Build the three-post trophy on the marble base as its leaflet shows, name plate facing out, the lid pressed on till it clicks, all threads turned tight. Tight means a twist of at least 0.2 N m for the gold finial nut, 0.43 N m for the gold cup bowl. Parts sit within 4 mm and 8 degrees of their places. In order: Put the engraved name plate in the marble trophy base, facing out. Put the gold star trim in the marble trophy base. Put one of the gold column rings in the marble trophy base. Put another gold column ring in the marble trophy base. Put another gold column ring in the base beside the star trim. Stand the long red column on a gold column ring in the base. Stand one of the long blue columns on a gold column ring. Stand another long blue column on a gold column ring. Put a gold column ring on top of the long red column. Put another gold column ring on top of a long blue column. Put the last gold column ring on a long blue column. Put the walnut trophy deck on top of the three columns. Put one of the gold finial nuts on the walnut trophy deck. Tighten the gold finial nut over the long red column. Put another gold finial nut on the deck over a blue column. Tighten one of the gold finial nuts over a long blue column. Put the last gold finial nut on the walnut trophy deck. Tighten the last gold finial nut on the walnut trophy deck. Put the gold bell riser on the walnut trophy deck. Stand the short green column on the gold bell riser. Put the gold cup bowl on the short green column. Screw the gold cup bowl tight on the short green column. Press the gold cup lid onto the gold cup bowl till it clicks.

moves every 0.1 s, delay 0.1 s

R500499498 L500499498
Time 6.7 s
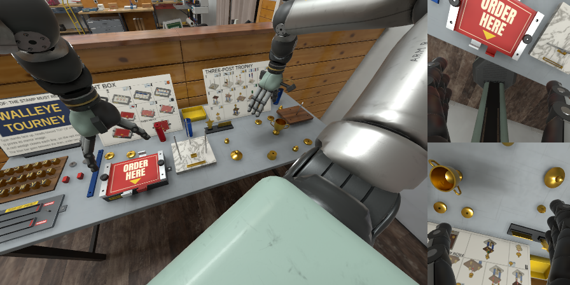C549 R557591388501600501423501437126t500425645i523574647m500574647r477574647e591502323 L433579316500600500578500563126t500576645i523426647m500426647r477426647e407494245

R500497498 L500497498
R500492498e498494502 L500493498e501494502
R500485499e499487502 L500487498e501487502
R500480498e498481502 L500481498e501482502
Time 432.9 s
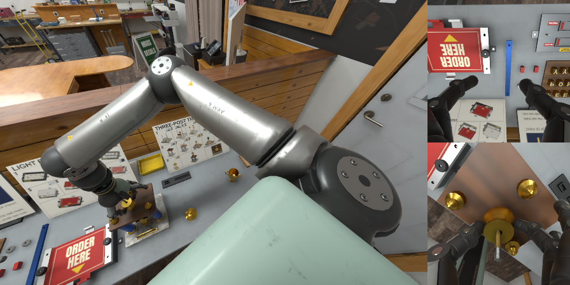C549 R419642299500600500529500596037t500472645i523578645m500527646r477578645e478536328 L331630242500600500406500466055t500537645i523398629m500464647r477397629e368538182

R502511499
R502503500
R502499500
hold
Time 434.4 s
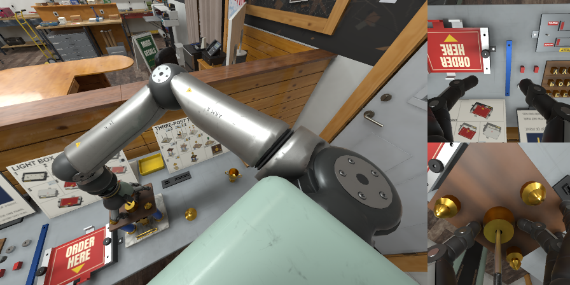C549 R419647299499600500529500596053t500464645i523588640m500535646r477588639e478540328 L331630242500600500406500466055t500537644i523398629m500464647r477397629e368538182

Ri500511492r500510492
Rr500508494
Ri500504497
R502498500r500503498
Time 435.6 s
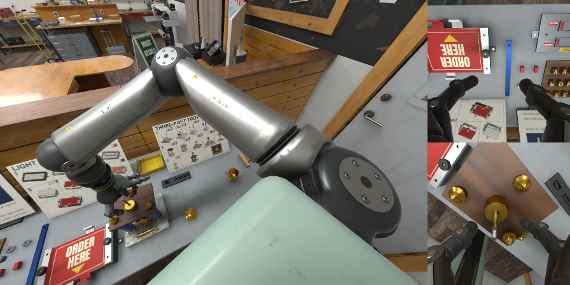C549 R420634300499600500529500596057t500462645i523601630m500536646r477602629e481532330 L331630242500600500406500466055t500537645i523398629m500464647r477397629e368538182

hold
hold
Rt500498501i500500499m500503501r500499501
Rt500488503i500494505m500511503r500492506
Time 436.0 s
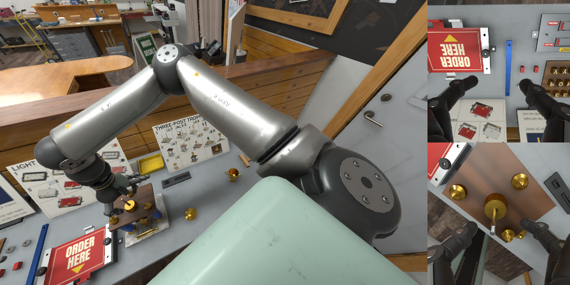C549 R420634300499600500529500596057t500462645i523601630m500536646r477602629e481532330 L331630242500600500406500466055t500537644i523398629m500464647r477397629e368538182

Rt500478504i500485511m500520503r500483512
Rt500469501i500479513m500530500r500479514
Rt500473498i500482510m500528498r500479512
Rt500481496i500490504m500518497
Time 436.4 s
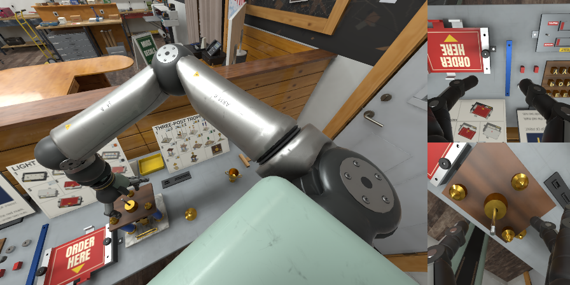C549 R420634300499600500529500596105t500438648i523581645m500561649r477585642e481532330 L331630242500600500406500466055t500537644i523398629m500464647r477397629e368538181

Rt500489497i500498500
Rt500495498i500502497m500502499r500497501
Ri500504497
R508500502t500503500i500499498m500497500r500496500
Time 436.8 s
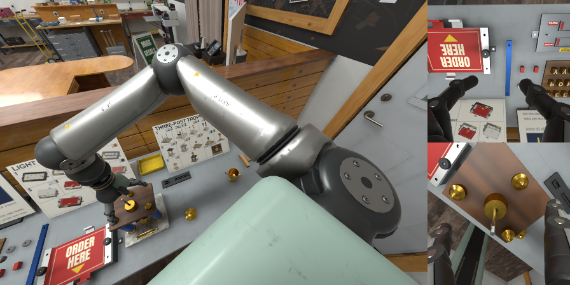C549 R420634300499600500529500596126t500425645i523572649m500573647r477574647e481532330 L331630242500600500406500466055t500537645i523398629m500464647r477397629e368538182

R518501506t500506500i500495499m500493500r500493500
R532503512t500509500i500491499m500491500r500490500
R548507517t500511499i500490499m500490499r500490499
R559510520500501500500t500509499i500491499m500490499r500490499
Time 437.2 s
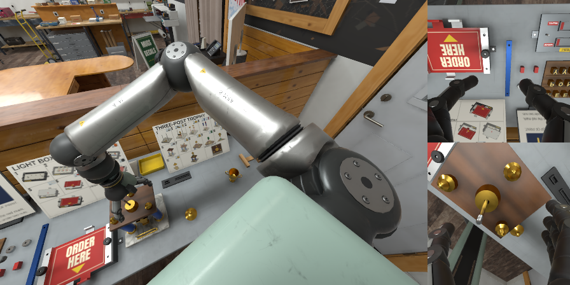C549 R430635303499600500529500596116t500432646i523565647m500565647r477565647e491532339 L331630242501600500406501466055t500537645i523398629m500464647r477397629e368538182

R563511521500502500500t500508499i500491499m500490499r500490499e544501530
R564511521500505500500t500506500i500490500m500490500r500490500e547501527
R564512521500509499500t500506500i500489500m500489500r500489500
R563512520500512499500t500507500i500489500m500488500r500488500
